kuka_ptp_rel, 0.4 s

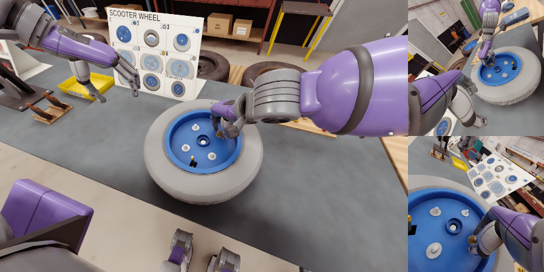R joints 135 26 -110 121 58 -48 62, 439 61 74, 0 0 -100, 65 76 0, 14, tips 15 26 124, 16 66 125, 7 44 69, -10 41 63. L joints 149 99 -96 125 112 -75 -22, 373 317 197, 0 0 -100, -64 76 0, 60, tips 15 -9 124, 21 -85 125, 4 -84 125, -12 -85 122. Torso joints 342. Base. Head 19 55. Camera 179 24 412, 55 19 -81, 33 -94 0

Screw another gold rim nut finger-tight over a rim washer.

R: PTP_REL {A1 7.43, A2 1.73, A3 2.64, A4 0.26, A5 11.36, A6 -0.52, A7 -4.87}
R: GRIP(12.6)
R: SET_thumb({thumb_x -0.1, thumb_y 1.5, thumb_z 0.0})
R: SET_middle({middle_x 0.0, middle_y 0.8, middle_z 2.8})
R: SET_ring({ring_x 0.0, ring_y -0.2, ring_z 2.1})
L: PTP_REL {A1 0.10, A2 -0.07, A3 0.14, A4 0.00, A5 0.06, A6 -0.12, A7 0.13}
L: GRIP(60.2)
SET_torso({t1 -0.9})
